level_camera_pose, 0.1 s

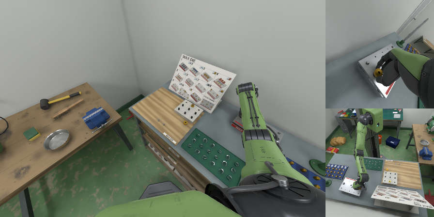R 529 576 420, -4 100 5, 90 6 -44, 17, tips 10 30 123, 25 63 125, 5 62 124, -10 43 56. Base. Camera 648, 0 77 64, 100 0 0
R632644355496600505590506456017t500500500i500500500m500500500r500500500 B500500500

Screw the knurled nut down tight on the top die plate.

R632644355495600506585508448002t516535483i496483494m500488495r500499500
